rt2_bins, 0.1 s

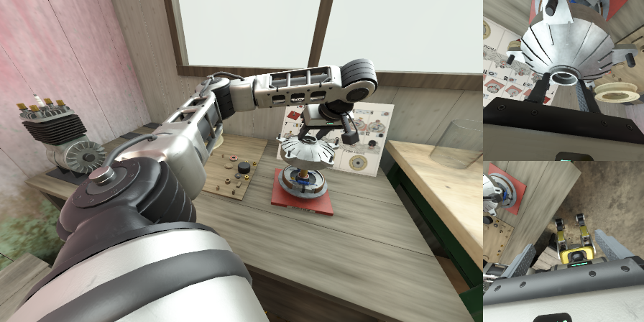R 342 25 488, 0 0 -100, 0 -100 0, 110. L 506 367 225, 26 50 -82, -88 47 0, 48. Base. Head 60 34. Camera 86 77 449, 42 71 -57, 86 -51 0

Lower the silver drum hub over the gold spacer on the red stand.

0 128 128 128 128 128 128 0 128 126 124 128 128 128 166 128 128 128 128 128
